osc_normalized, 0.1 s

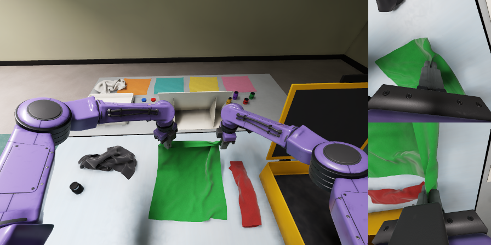R 614 -103 156, 0 0 -100, 98 21 0, 7. L 563 155 178, 1 0 -100, 84 -55 1, 2. Base. Head 9 46. Camera 128 12 790, 69 10 -72, 15 -99 0

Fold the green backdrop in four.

[0.000, 0.000, 0.000, 0.000, 0.000, 0.000, 1.00, 0.000, 0.000, 0.000, 0.000, 0.000, 0.000, 0.97, 0.000, 0.000, 0.000, 0.000, 0.000]
